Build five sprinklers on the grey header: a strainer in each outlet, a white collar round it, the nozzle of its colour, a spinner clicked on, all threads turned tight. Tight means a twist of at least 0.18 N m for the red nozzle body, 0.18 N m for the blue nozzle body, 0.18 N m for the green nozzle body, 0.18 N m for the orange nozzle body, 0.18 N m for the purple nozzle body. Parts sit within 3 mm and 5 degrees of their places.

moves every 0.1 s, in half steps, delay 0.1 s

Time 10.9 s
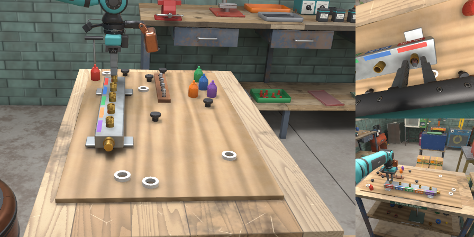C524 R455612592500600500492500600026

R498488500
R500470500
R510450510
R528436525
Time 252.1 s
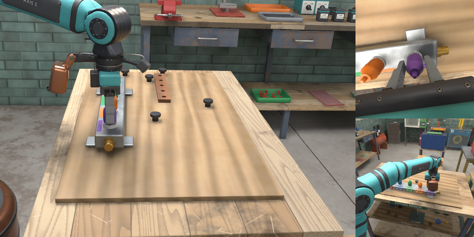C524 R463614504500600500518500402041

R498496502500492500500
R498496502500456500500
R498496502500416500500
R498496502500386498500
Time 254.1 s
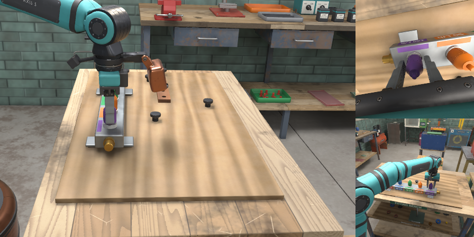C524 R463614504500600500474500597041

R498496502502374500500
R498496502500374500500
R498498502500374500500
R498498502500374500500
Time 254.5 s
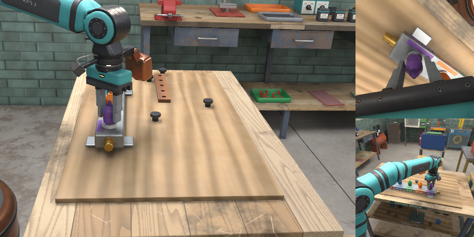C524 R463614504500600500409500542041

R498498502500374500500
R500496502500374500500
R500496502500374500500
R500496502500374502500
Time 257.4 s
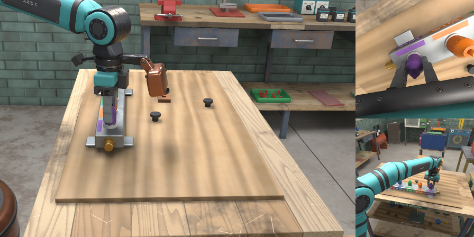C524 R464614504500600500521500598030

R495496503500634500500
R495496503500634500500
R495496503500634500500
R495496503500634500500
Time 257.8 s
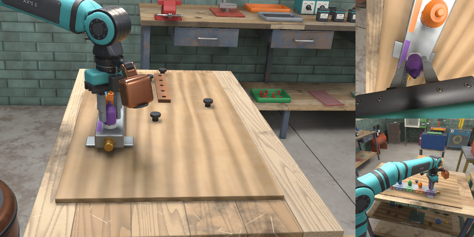C524 R463614504500600500586500551030

R495496503500634500500
R495496503500634500500
R497496504500634500500
R497496504500634500500
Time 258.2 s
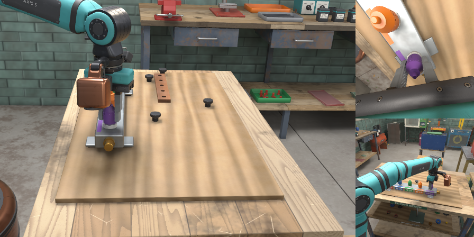C524 R463614504500600500596500471030

R497496504500634500500
R497496504500634500500
R497496504500634500500
R497496504500626500500
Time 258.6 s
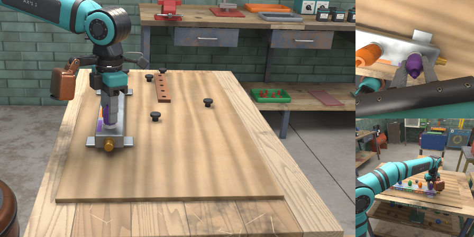C524 R463614504500600500544500410030

R498496502500588500500
R498496502500544500500
hold
hold
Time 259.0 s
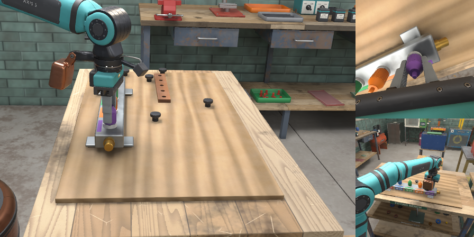C524 R463614504500600500487500401030

hold
R498496502500500500511
hold
hold
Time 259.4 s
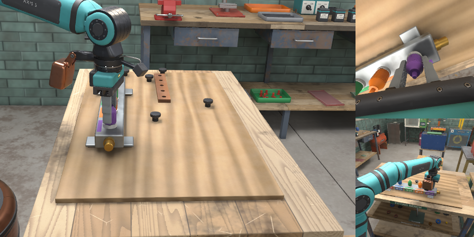C524 R463614504500600500486500401041

hold
R498498502500492500500
R498496502500456500500
R498496502500416500500
R500496502500386500500
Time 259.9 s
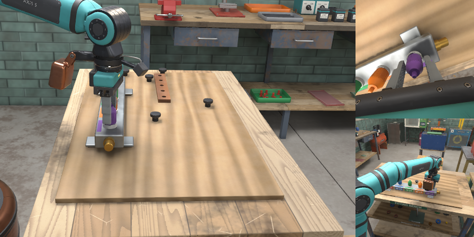C524 R463614504500600500494500400041

R499498504500376500500
R497498504500372498500
R498498502500372498500
R498496502500372498500
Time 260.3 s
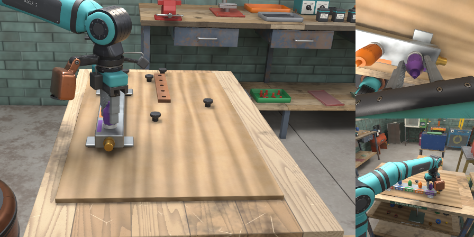C524 R463614504499600500561501421041

R498498502498374500500
R498498502498374500500
R498498502498374500500
R498496502500372498500
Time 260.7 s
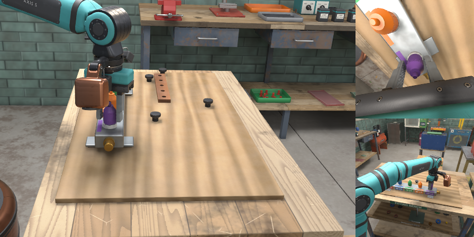C524 R463614504500600500600500497041

R498496502500372498500
R498496502500372500500
R498496502500374500500
R500498502500374500500
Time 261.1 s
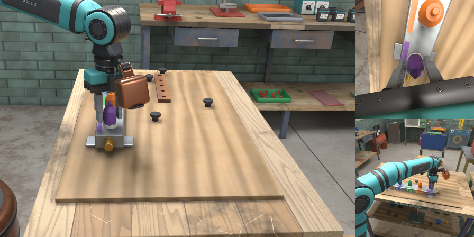C524 R463614504500600500573500569041

R498498502500374500500
R498498502500372500500
R498496502500372500500
R498496502502372500500
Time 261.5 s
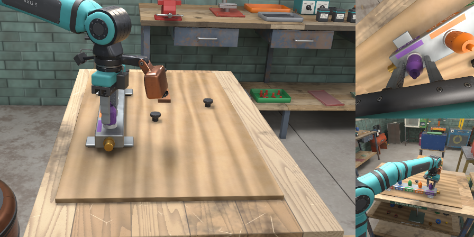C524 R463614504500600499513501599041

R498496502502374500500
R498498502502374500500
R498498502500374498500
R498498502500372500500
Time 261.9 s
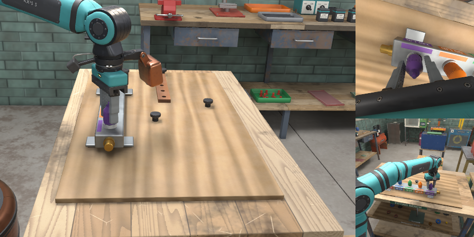C524 R463614504500600500439500579041

R498496502500372500500
R500496502500374500500
R500498502500374500500
R498498502500374500500
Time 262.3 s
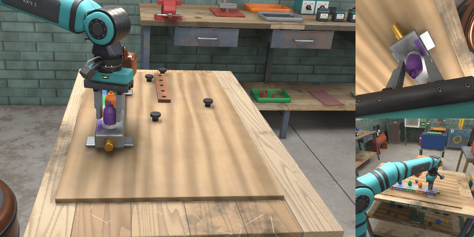C524 R463614504500600500401500513041

R498498502500380502500
R498496502500416502500
R500496502500458500500
R498496502500488500500
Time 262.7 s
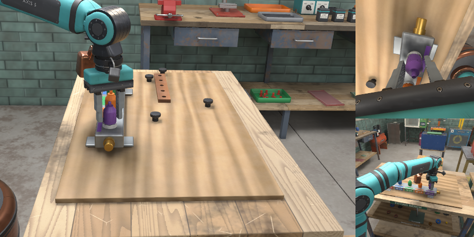C524 R463614504500600500418500443041

R498498502500498500484
hold
hold
hold
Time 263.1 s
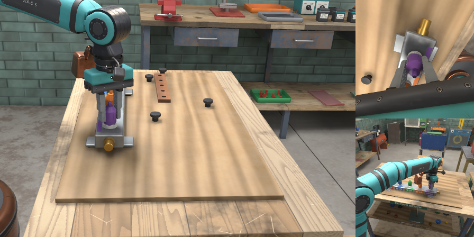C524 R463614504500600500419500441031

R498498502500508500500
R498498502500546500500
R498498502500588500500
R498498502500616500500
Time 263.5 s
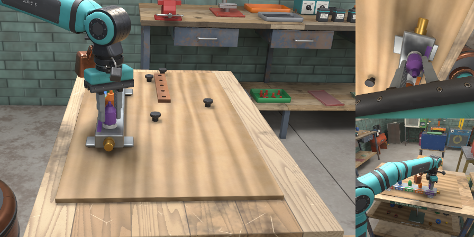C524 R463614504500600500411500454031

R498498502500626500500
R498498502500628500500
R496498501500630500500
R496498501500630500500
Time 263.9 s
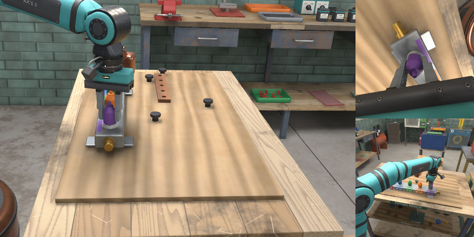C524 R463614504500600500404500528031

R496498501500630500500
R496498501500630500500
R496498501500630500500
R496498501500628500500
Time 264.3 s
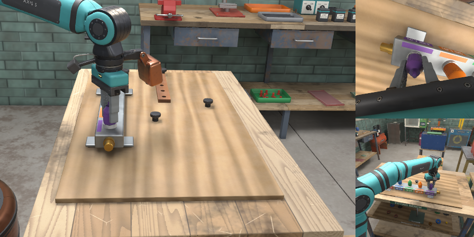C524 R464614504500600500453500588031

R496498501500628500500
R496498501500630500500
R495498503500630500500
R495498503500630500500
